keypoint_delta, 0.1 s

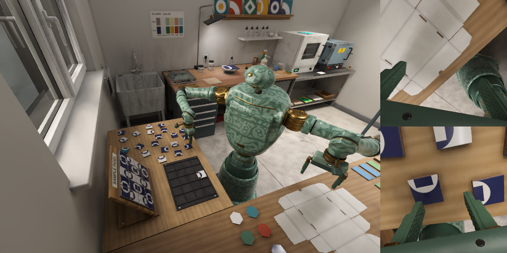R 4 803 938, 0 100 0, -41 1 91, 61. L 579 618 474, 0 100 0, -77 0 64, 110. Base. Camera 847, 1 59 81, 100 -2 0

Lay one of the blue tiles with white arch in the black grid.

R487503547500500501499500501 L500500500500500500500500500 B500500500
